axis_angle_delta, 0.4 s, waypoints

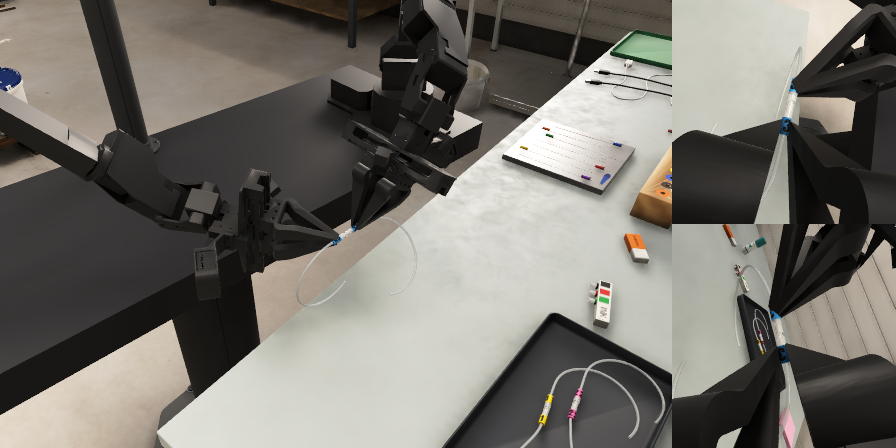R 355 11 154, 79 61 -12, 18 -3 98, 6. L 362 61 162, -4 -57 -82, -100 -5 8, 6. Camera 729 -308 572, -58 52 -63, 66 75 0

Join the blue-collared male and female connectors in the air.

right rotation: 0.86 0.51 0.09 0.1; gripper: 2.8
left position: 0.0 0.0 0.0; gripper: 0.0
